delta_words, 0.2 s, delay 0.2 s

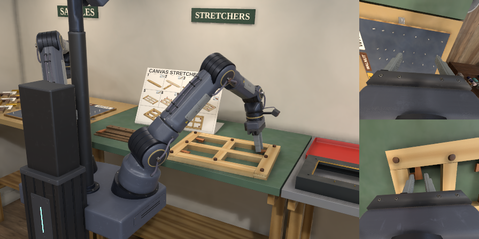R 337 534 1348, 19 98 -9, -44 0 -90, 26. L -554 409 1737, 0 100 0, -43 0 -90, 88. Base. Camera 560, 1 30 95, 100 -2 0

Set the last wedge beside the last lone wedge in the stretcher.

R left 50 up 32 away 14 ccw 6 tipright 1 L right 0 B500500500
